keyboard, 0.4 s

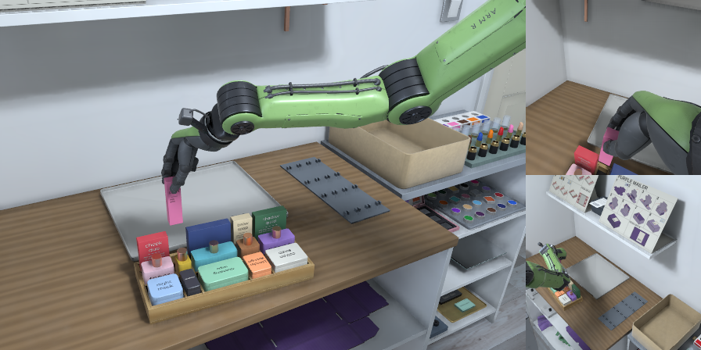R -159 446 782, -36 92 -15, -44 -2 90, 16, tips 15 32 125, 21 63 127, 5 62 126, -10 41 66. Base. Camera 662, 1 48 88, 100 -2 0

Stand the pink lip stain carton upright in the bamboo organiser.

> d1 f17 x15
